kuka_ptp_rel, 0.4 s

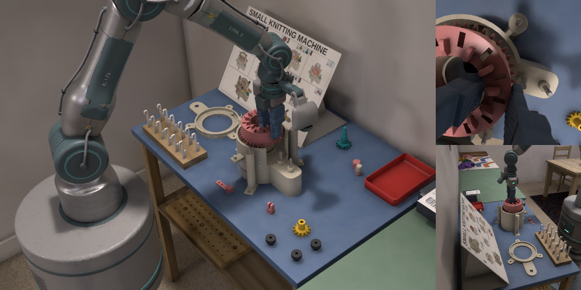R joints 17 24 110 1 46 164, 514 -146 165, 1 0 -100, -3 -100 -1, 27. Torso joints 145. Base. Camera -309 -1098 1160, 43 64 -63, 79 -61 -8

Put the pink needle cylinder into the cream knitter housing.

PTP_REL {A1 0.01, A2 2.15, A3 1.03, A4 0.05, A5 -3.19, A6 -0.08}
GRIP(0.0)
